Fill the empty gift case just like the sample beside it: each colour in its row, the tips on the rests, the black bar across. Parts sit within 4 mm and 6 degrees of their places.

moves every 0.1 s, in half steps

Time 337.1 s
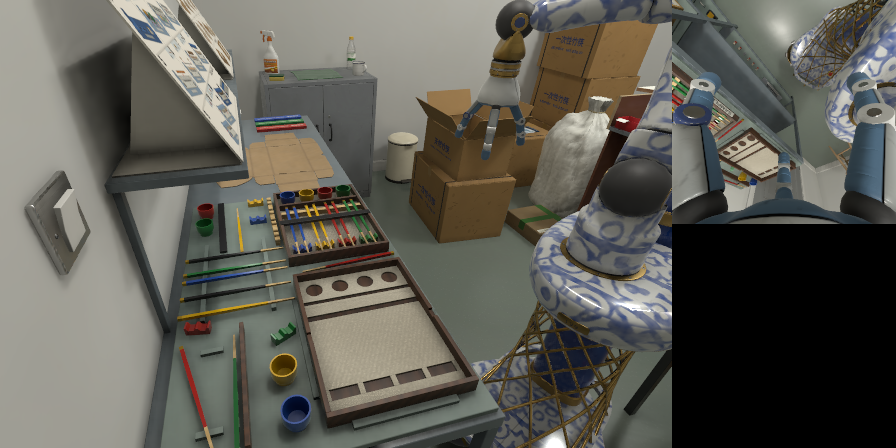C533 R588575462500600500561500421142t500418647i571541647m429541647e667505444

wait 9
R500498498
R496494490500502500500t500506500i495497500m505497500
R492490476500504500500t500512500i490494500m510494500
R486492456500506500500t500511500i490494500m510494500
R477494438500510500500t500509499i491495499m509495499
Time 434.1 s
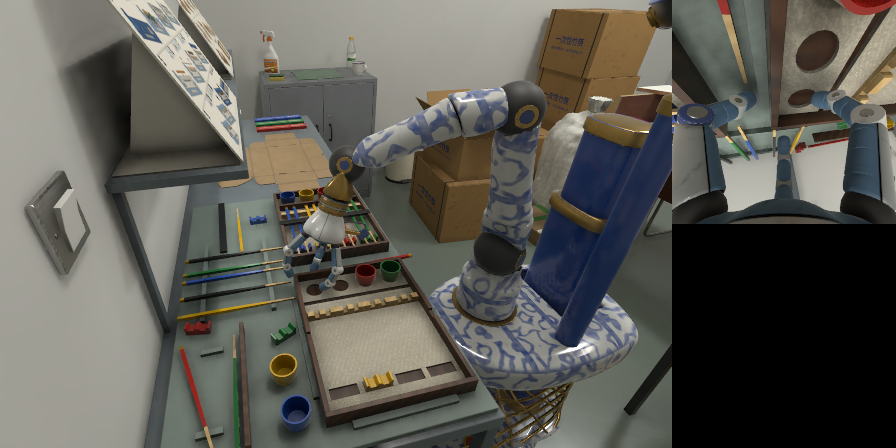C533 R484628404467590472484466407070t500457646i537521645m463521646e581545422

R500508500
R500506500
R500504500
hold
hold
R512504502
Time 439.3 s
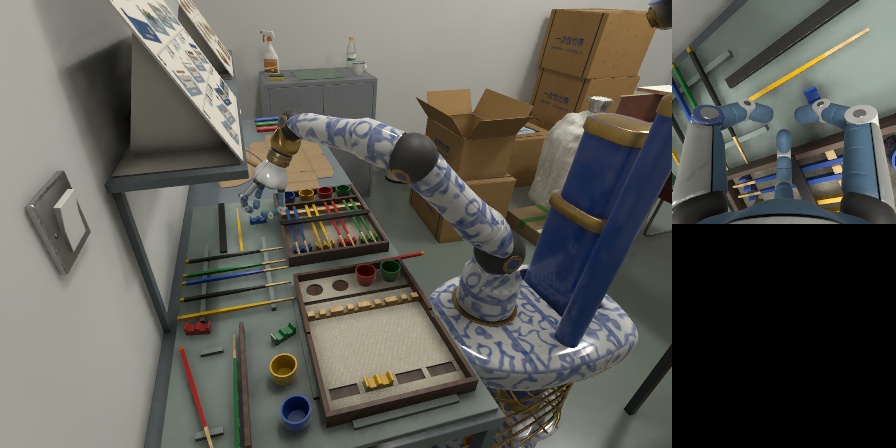C533 R443623460456589484565543563027t500478633i518511632m482510632e535568420

R474518530478552494500
R480518524480542496500
R484518518486530498500
R490516512492520498500
R494514506496512500500
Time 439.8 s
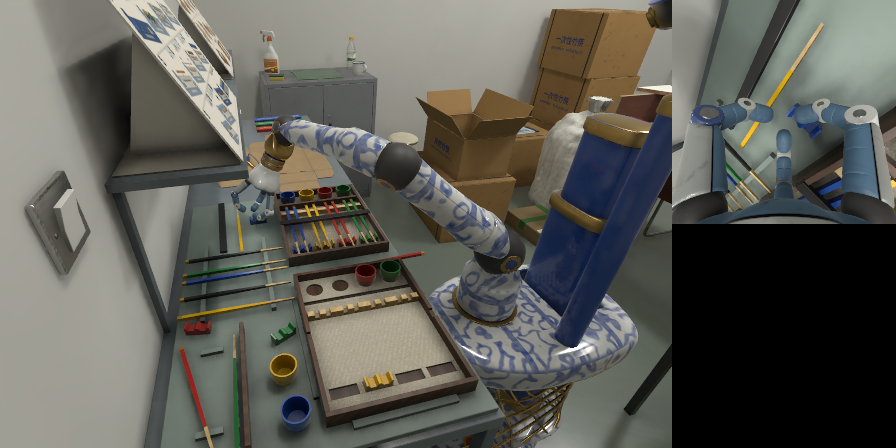C533 R438628466455588486583547529027t500478633i518511632m482510632e529574423

R498510504498506500500e494508494
hold
R498502500
hold
hold
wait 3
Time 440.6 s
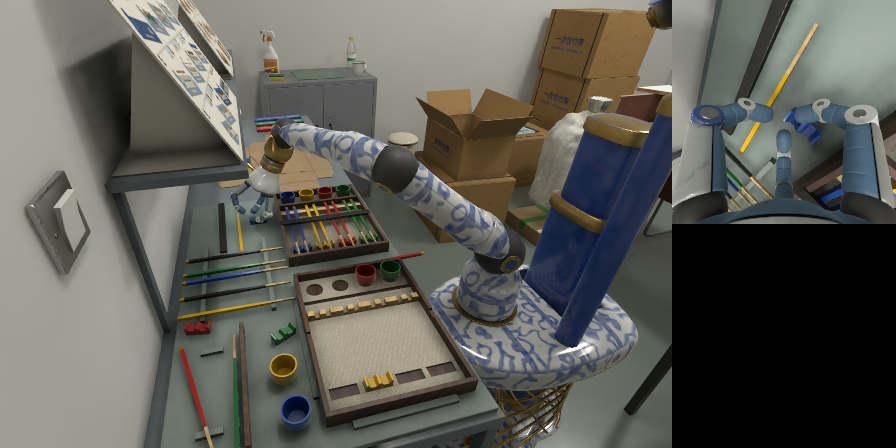C533 R437630467454588487584547526027t500478633i518511632m482510632e528575423

R500506498498502500500
R500514498498506500500
R500520498
R500522500
R500518500
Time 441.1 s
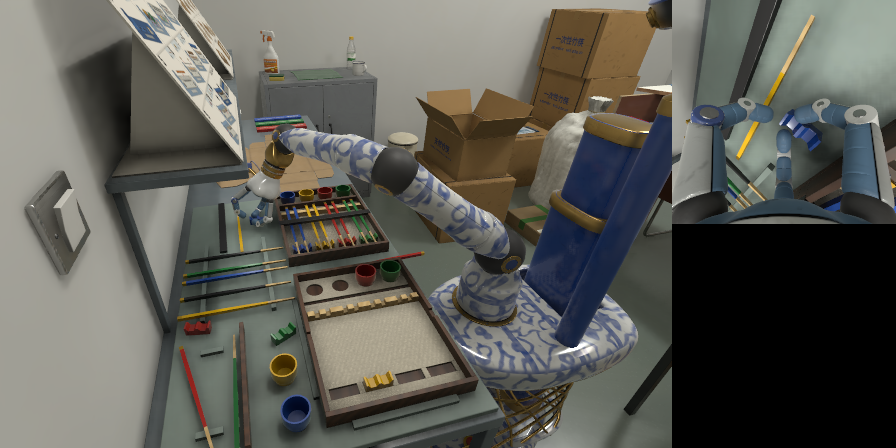C533 R437634466454588487585548523027t500478633i518511632m482510632e528576422

R500512500
hold
hold
Rt500503500i498499501m502499500
Rt500506500i496498501m504498500
hold
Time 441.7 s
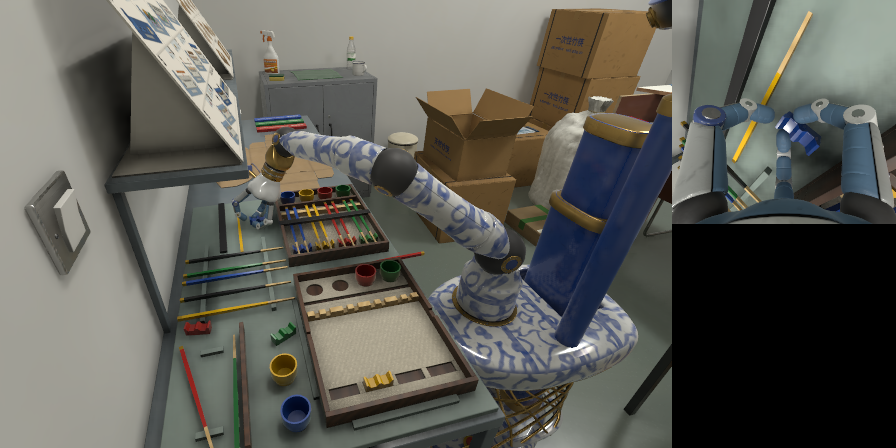C533 R437635467454588487585548523023t500481633i517510632m483509632e528576422

Rt500500499i499500500m501500500
Rt500500499i497499498m503499498
Rt500500498
Rt500503499i496498498m504498498
Rt500502499m504498498
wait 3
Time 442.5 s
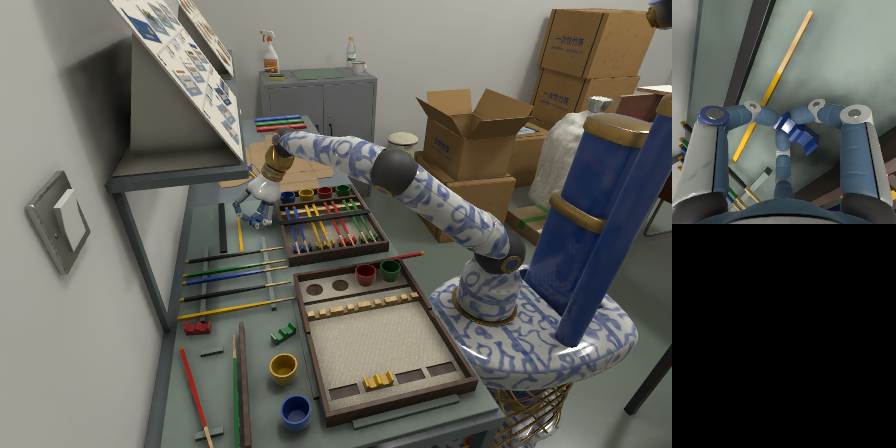C533 R437635466454588487585548523018t500484631i516508632m484508632e528576421

hold
R500488500
R504476498502498500500
R512470486506490498500
R520470472512480496500
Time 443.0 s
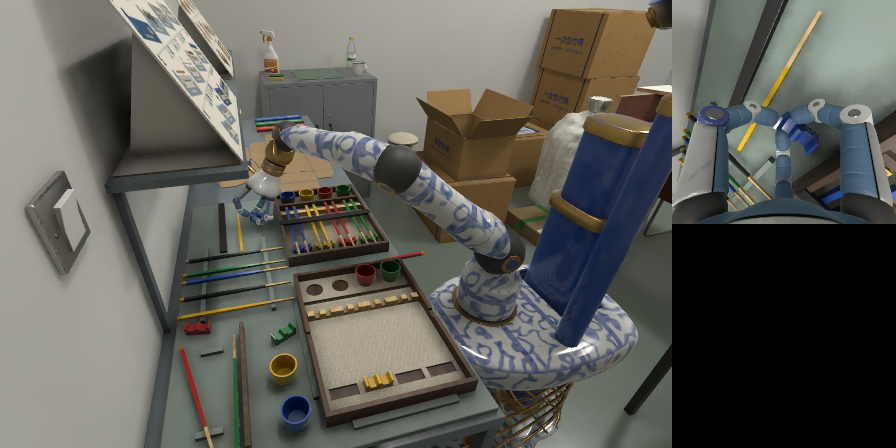C533 R439630464456589488584546530018t500484631i516508632m484508632e529574421

R532472456518468496500
R544472440522458494500
R555474424526446490500e546466446
R559478416530438488500e552466442
R561480411530434488500e558466450
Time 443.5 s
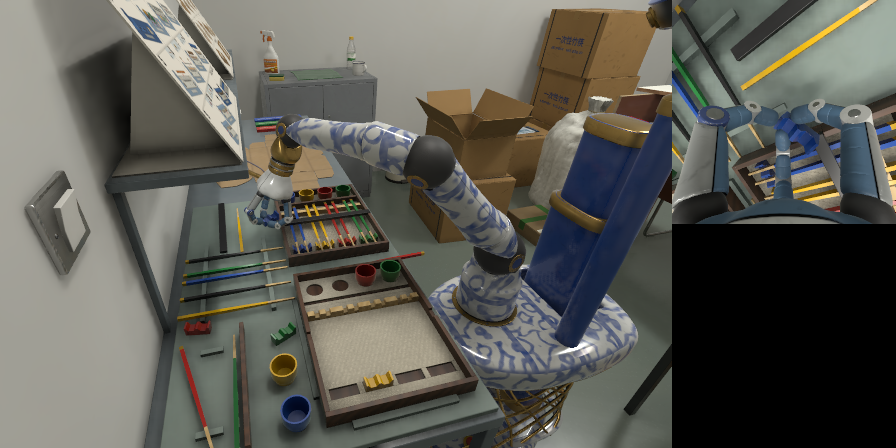C533 R453624445467594492561528574018t500484631i516508632m484508632e541565408

R563484411526432486500e558468458
R561486411524432484500
R559488412522430482500
R559490412520430482500
R559494412516430482500
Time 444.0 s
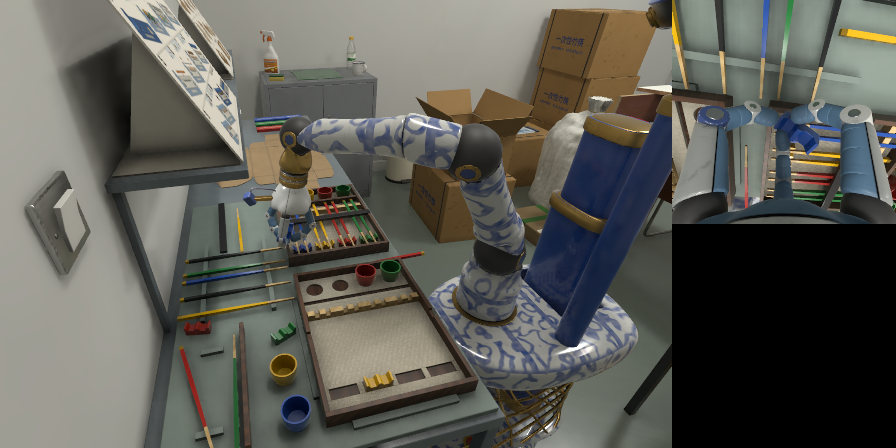C533 R471621422484599497504504600018t500484631i516508632m484508632e556557399

R557494412514430480500m505500498
R555496412510430478500
R553498412508428478500e518498484
R553500414504428476500i495500498m504499498e512502482
R551502414502430476500
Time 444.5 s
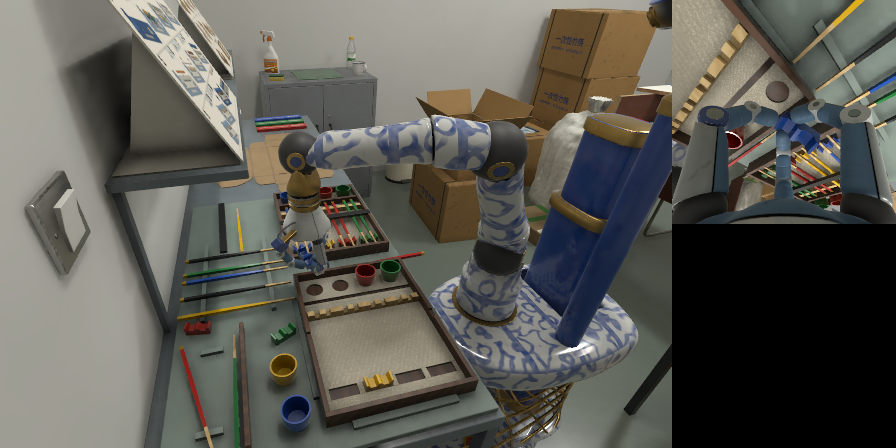C533 R486620398505600502441501581018t500484631i516508632m485508632e565555396

R547504418500432476500
R545506420496438476500
R541506426494442476500
R541508426490440474500
R539512422486438472500
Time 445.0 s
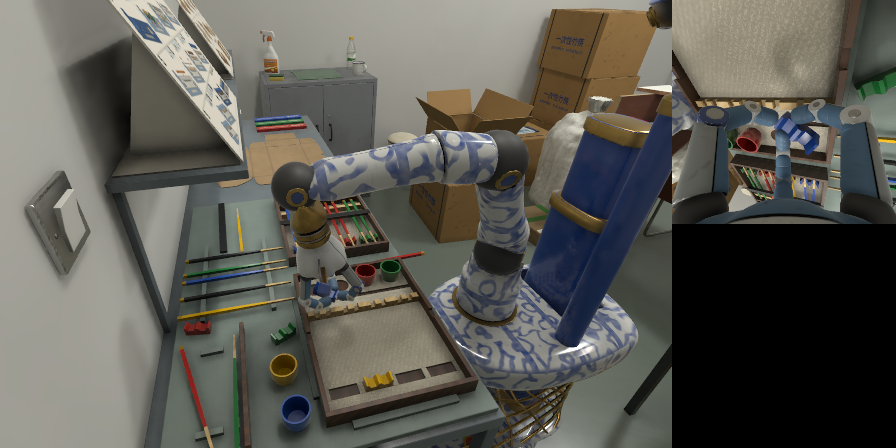C533 R499622376525597506408522532018t500484631i516508632m484508632e564557391

R537516424484440472500
R535518428484444472500
R529520438484452476500t500500501
R522522450486462480500m505500498
R516520466488474486500i496499498m504499498e486522478
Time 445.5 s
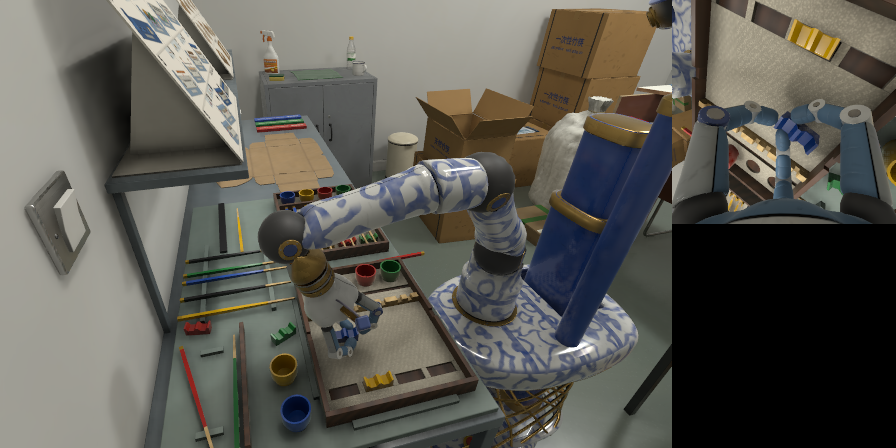C533 R508627360542590509411543485018t500484632i516508632m484508632e557564385

R510518478492484490500t500501500e492516484
R506514488496492494500t500501499
R502512496
R500506498498500500500
hold
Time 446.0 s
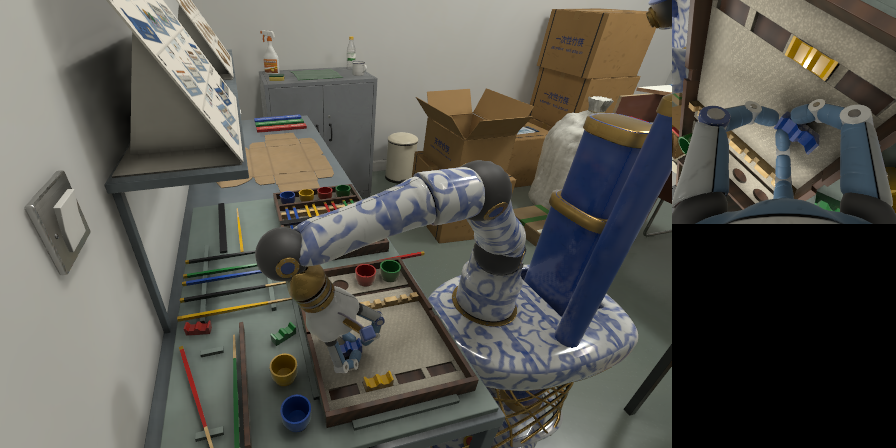C533 R509631357545589509414546479018t500485631i516508632m484508632e556566382

hold
hold
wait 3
R500502502500498508500
R498504502498496514500
R500506502
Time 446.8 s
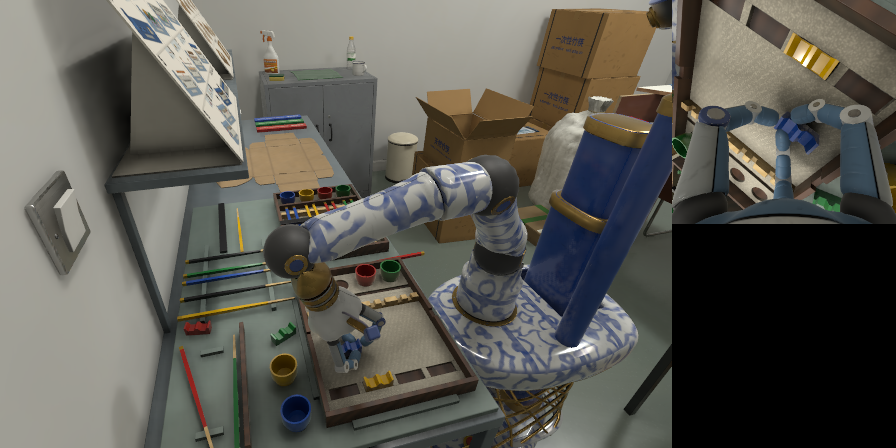C533 R509631357539592509411540477018t500485631i516508632m484508632e558564383

R498508500
R500508500
hold
R500502500
hold
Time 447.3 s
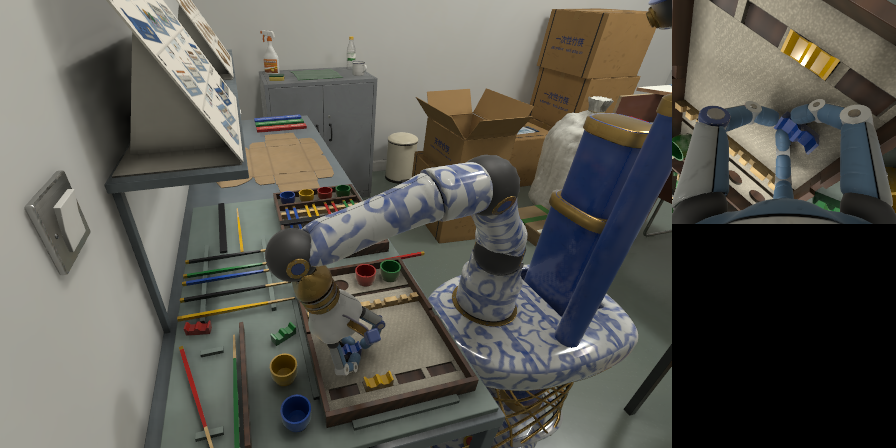C533 R509633357539592509411540477018t500485631i516508632m484508632e559564383

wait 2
Ri498499499m502500499
Ri499500500m501500500
Rt500499500i501501500m499501500
Rt500498500i502501500m498501500
Rt500497500i503501500m497501500
Rt500497500i502501500m498501500
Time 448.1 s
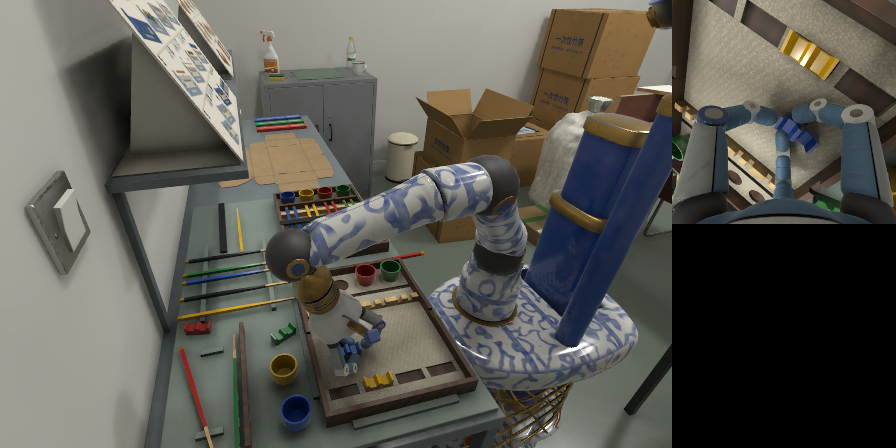C533 R509633357539592509411540477021t500483631i518509632m483508632e559564383

hold
Rm499501500
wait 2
R500494502
R500488502
R500484502t500499500
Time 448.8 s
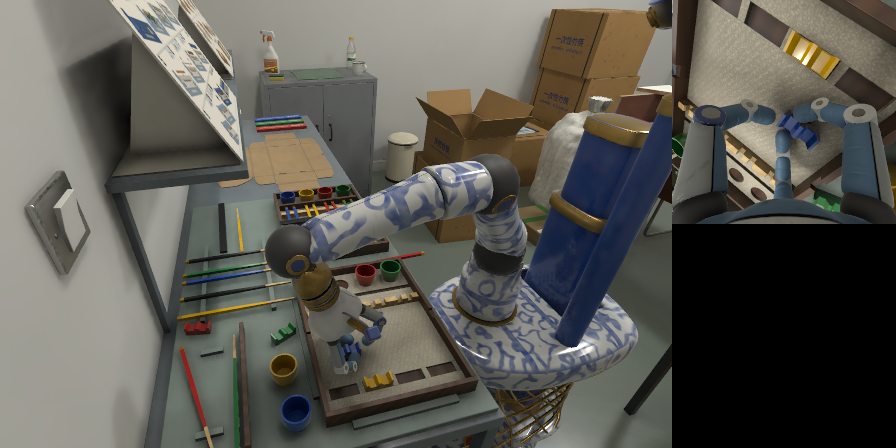C533 R509631357539592509411540477025t500481631i519509632m481509632e559564383

R500482500t500498501i500501500m500501500
R500482500
R500484500
hold
R500498500
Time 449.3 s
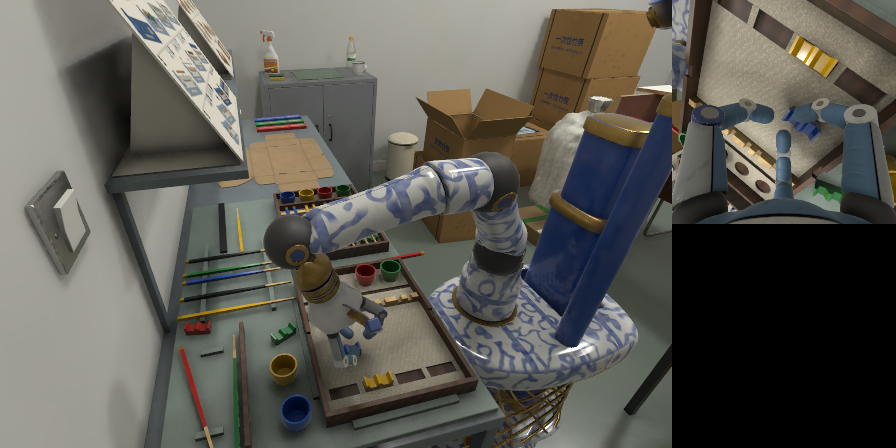C533 R509628357539592509411540477026t500479632i519510633m481510632e559563384

hold
hold
R500492500498494502500t500497500i502502500m498502500
R498486500492486504500t500496500i503502500m497503500
R498486500486474504500i503502500
R498488498482464506500
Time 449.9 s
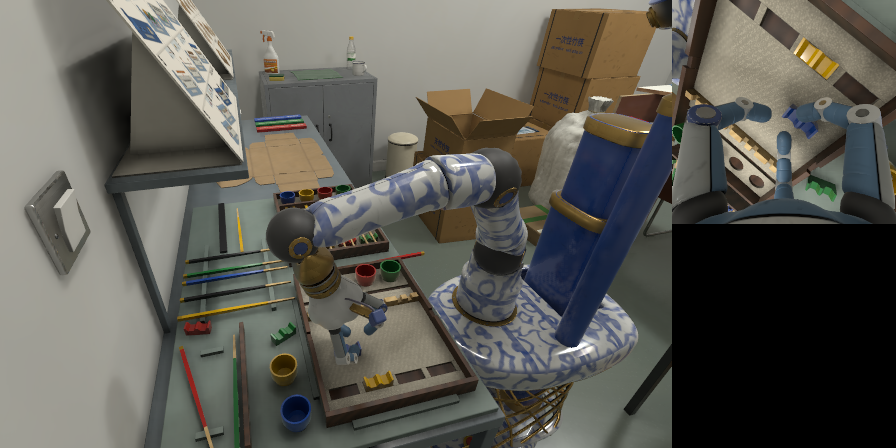C533 R508626357536593508414537465032t500476632i521512633m479512632e560562386

R496490496478452510500
R496492496474442512500
R496496496472436514500
R496498496472432516500
R494498496476430518500
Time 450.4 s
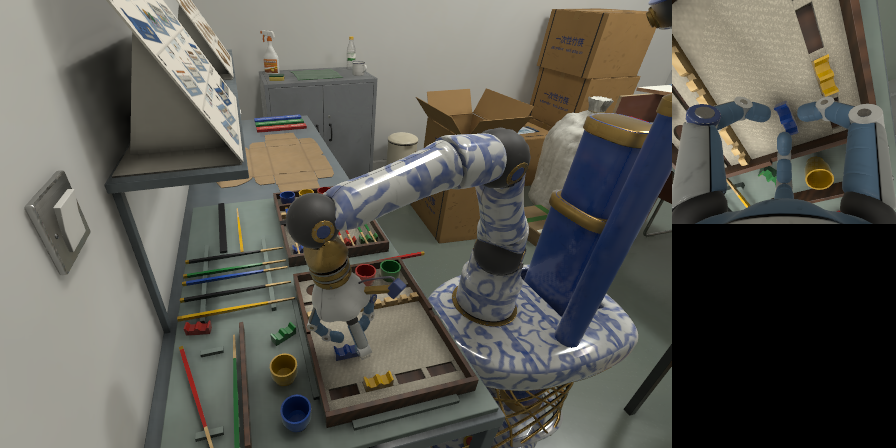C533 R507624356522597501445513418034t500475632i522512633m478513632e565556393

R494500496478428518500
R496502494482430518500e524484522
R496504496484434520500
R496506496488442518500
R496506500492454514500
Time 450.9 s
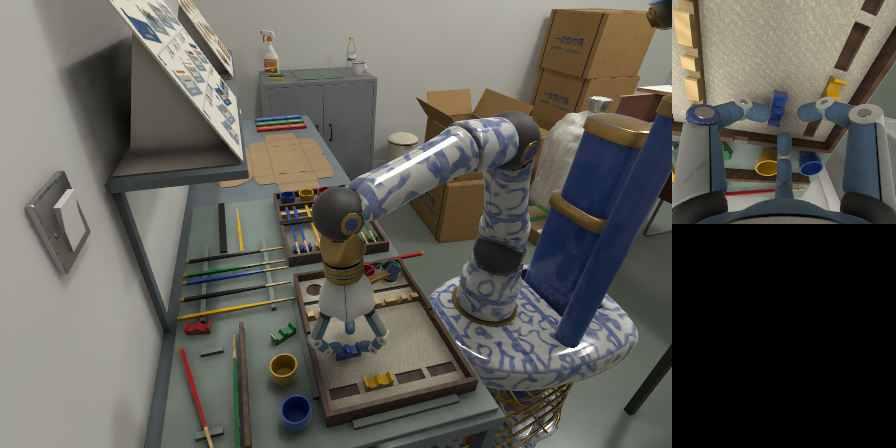C533 R505625355506600494505494400034t500475632i522512633m478513632e570551399

R498508498494466510500
R498510498496478508500
R498510500498488506500
R500508500498494502500
R500504500500496500500
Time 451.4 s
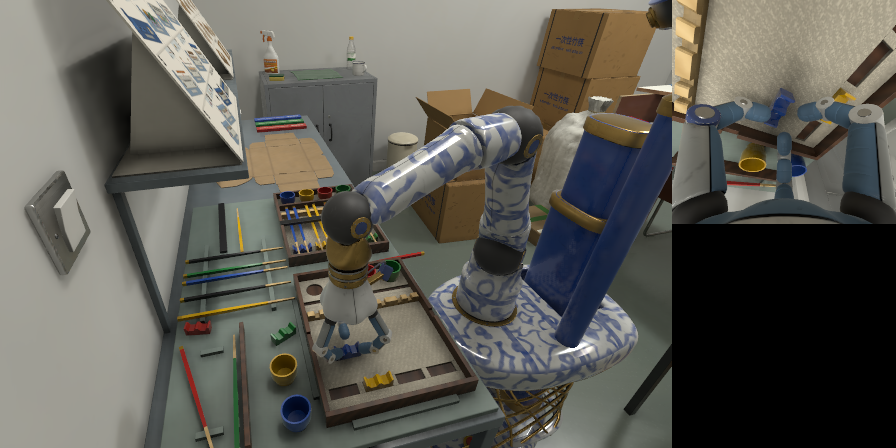C533 R504628354501600491525491404034t500475632i522512633m478513632e572550402

R500502500
hold
hold
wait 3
R500506500
R498512500
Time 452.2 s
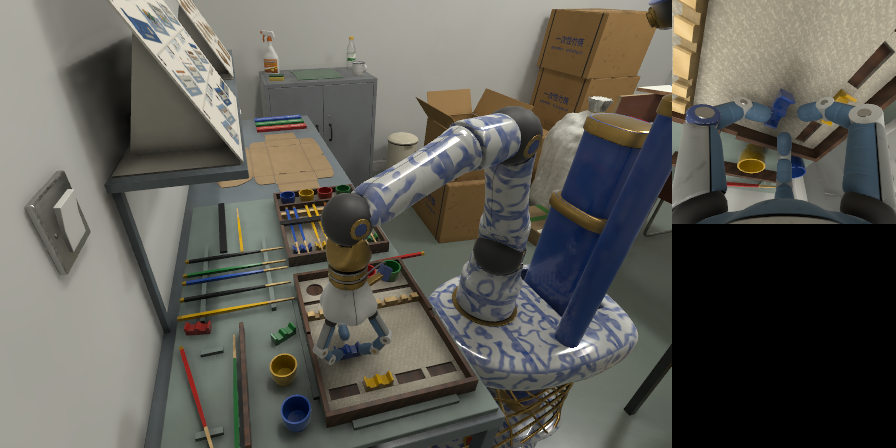C533 R504629354502600492526492404034t500475632i522512633m478513632e572550401

R498516500498502500500
R500520500
R502516500500500500500
R500510500
hold
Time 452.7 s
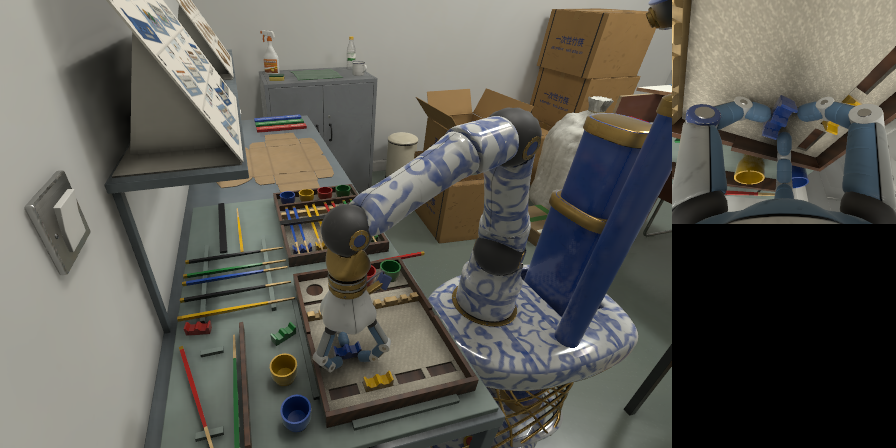C533 R504633354502600491525491404034t500475632i522512633m478513632e571551401

hold
hold
Rt500505501i496498500m504497501
hold
Rt500505500i496498500m504497500
Rt500499499i499500499m501499499
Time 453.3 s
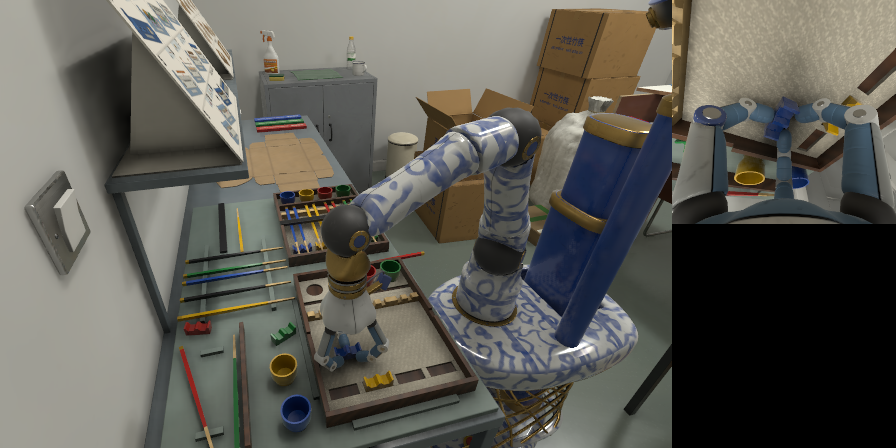C533 R504633354502600491525491404027t500479633i519511633m481511633e571551401

Rt500501498i497498498m503498497
Rt500503497i495496496m505497496
Rt500505497i494496496m506496496
Rt500505498
Ri496497498m505497498
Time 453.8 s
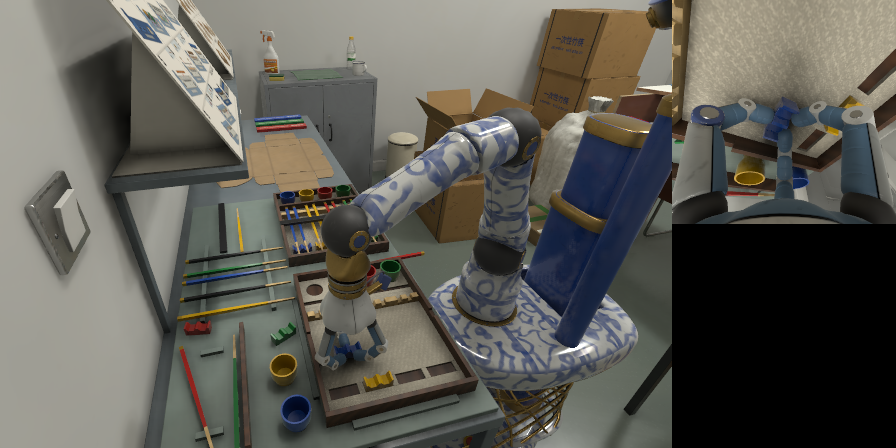C533 R504633354502600491525491404021t500479632i514510630m486510630e571551401

Rt500505498
Rt500506498i497496499m503496499
R500494500t500507497
R500484500
R500478490502500502500
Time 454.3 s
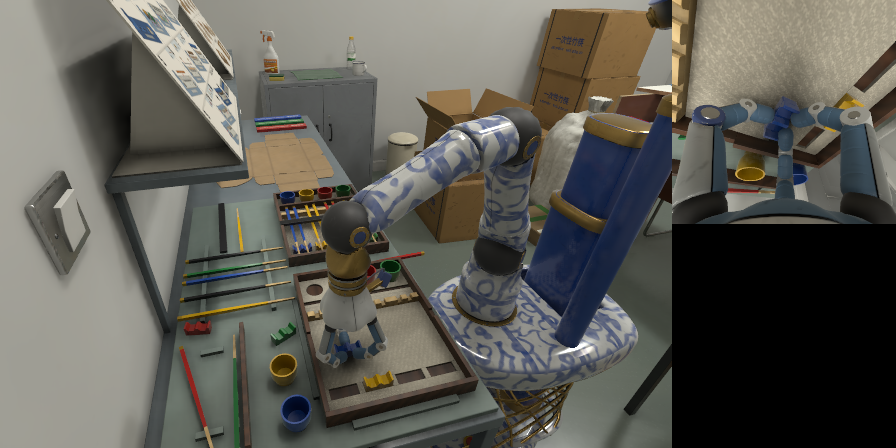C533 R504631354501600491525491404019t500480632i513510631m487510631e571551401

R498476472502502506500t500505497
R500480454504504512500t500505498i499497499m501497499
R501486438506504516500t500504498
R501496438506504516500m500497499
R500510454506504512500i500498499m500498499
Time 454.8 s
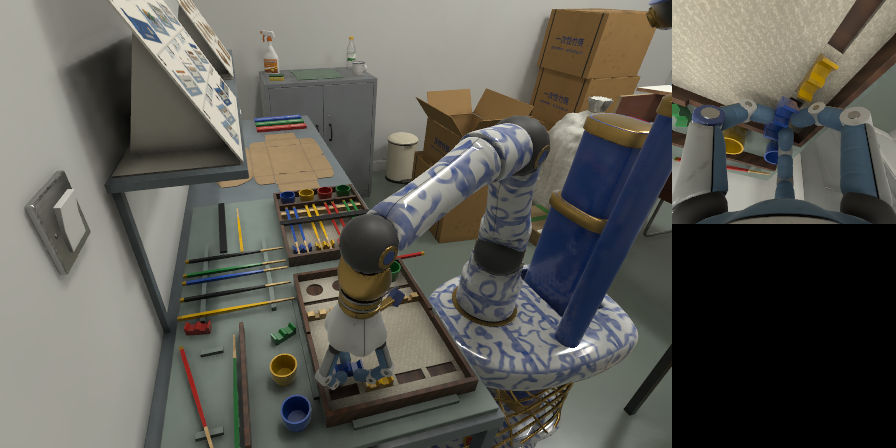C533 R504627341491599496523498403019t500480633i513510631m487510631e572552395

R500514474502502508500
R500512488500500504500t500503499i501498500
R502508498
Rt500503498
R500500500i500498499
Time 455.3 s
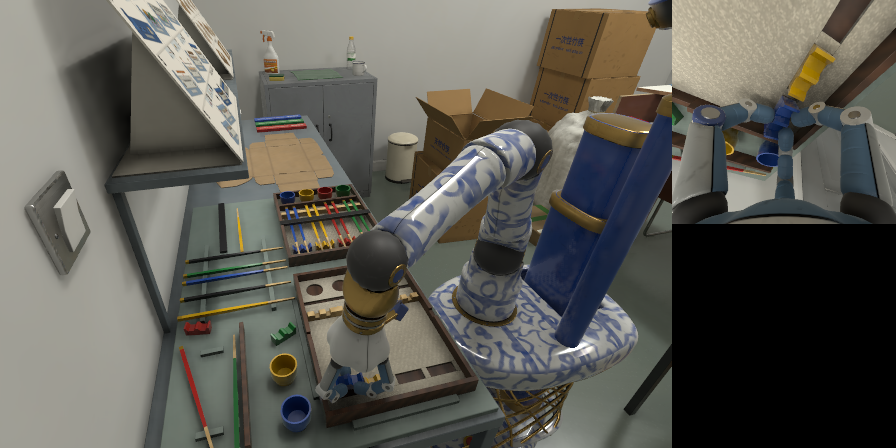C533 R504630338487599497522500402020t500480633i514510631m487510631e572553393

hold
hold
Rt500504498i499497499
Rm501497499
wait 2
R500486500498500498500
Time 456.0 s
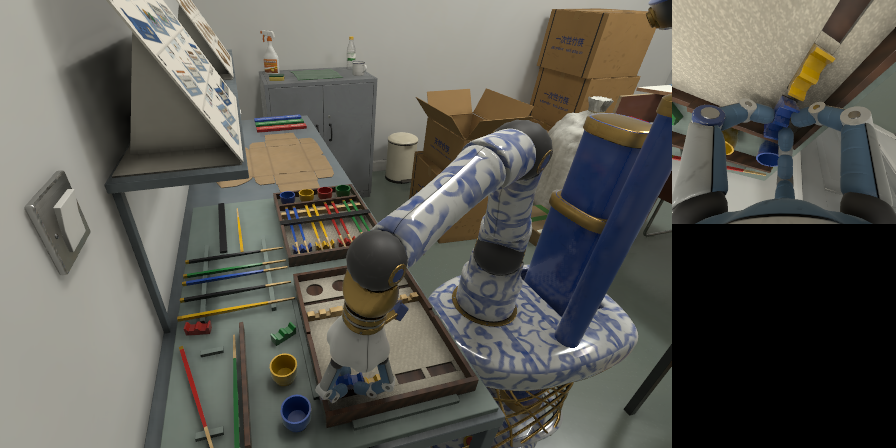C533 R504630338487599497522500402020t500480633i514510631m487510631e572553393

R500476500494500496500
R498480500488498494500
R496492502484496490500
R496504502486498490500
R498514500490498494500e498500502
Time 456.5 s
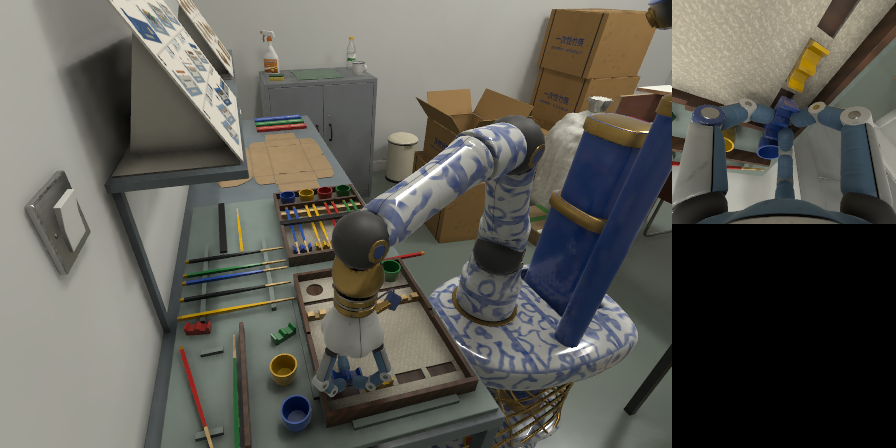C533 R503627338494599486523488403020t500480633i514510631m487510631e571552396

R500516500494498498500
R500512502
R500506500
hold
R500500500
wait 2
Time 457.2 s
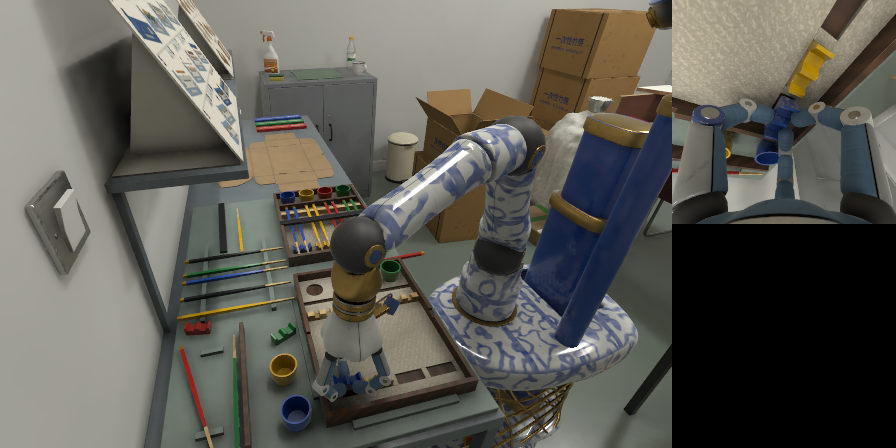C533 R504630338495599484524486404020t500480633i514510631m487510631e571552396

hold
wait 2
R500488500496500498500
R500478500494500500500
R500482502490498500500
R498494500486498500500
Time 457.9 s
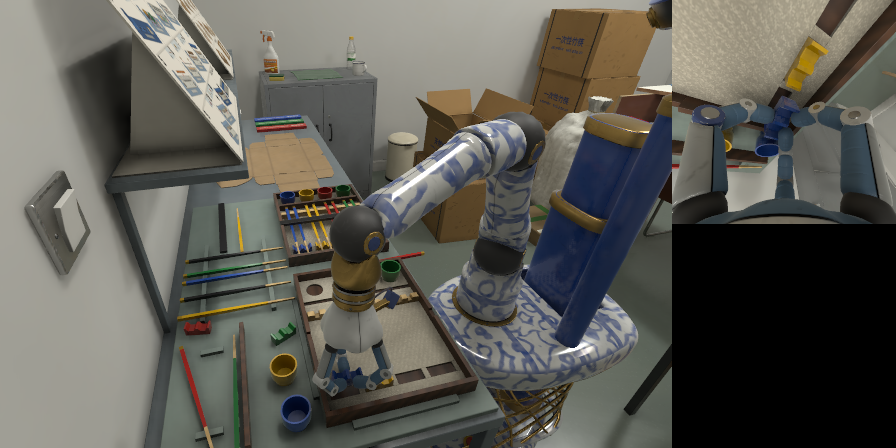C533 R503626337495597478524480405020t500480633i514510631m487510631e571552398

R498508500486498500500
R500516500490500500500
R500516502494500500500
R500512502
hold
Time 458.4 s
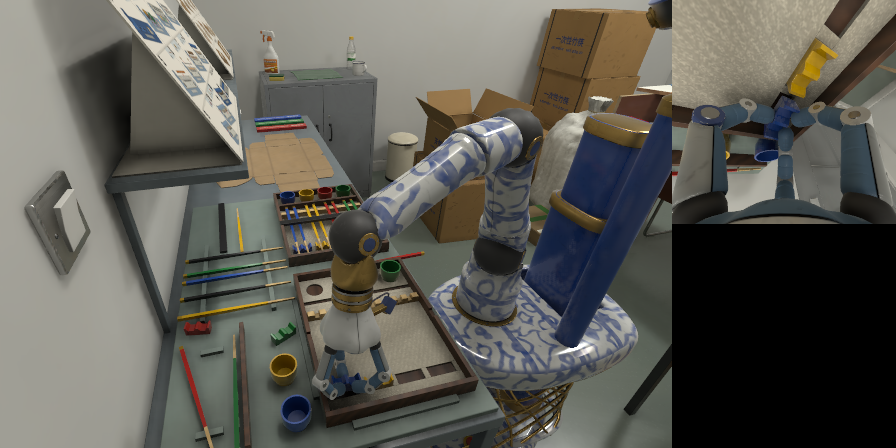C533 R503630337495596472525474407020t500480633i514510631m487510631e571551400

hold
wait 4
R498502496502500502500
R494506494504500502500
R496508496
R498506500
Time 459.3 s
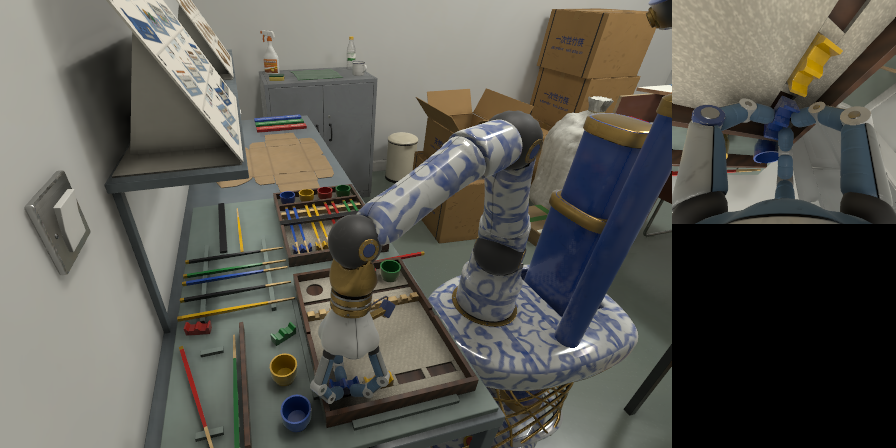C533 R502631336495596474525476406020t500480633i514510631m487510631e571551399

R504502504
R506502506
R504502504504500502500
R502502500506500502500
R500502500506500502500
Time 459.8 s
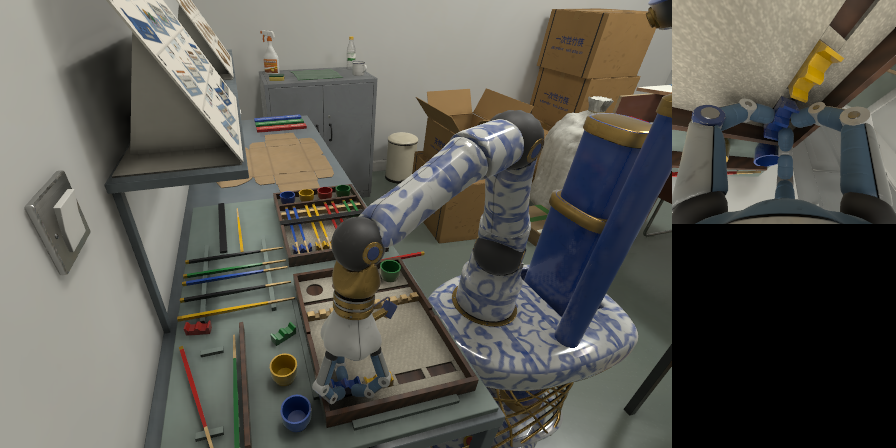C533 R503632337494597476526478406020t500480633i513510631m487510631e571551399

R500502500506500502500i500498499m500497499
hold
R500502500502500500500
hold
hold
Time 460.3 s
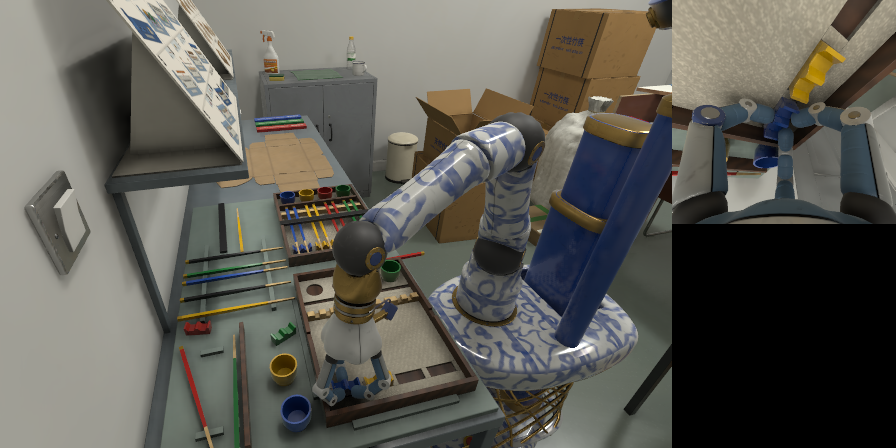C533 R503632337493597479526481405020t500480633i513510631m487510631e571552397

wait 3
Rt500503498m500498499
Rt500499500i505500501m495500501
Rt500494501i509503502m490503502
Rt500492502i511504502m489504502
Rt500492501i509504501m490504501
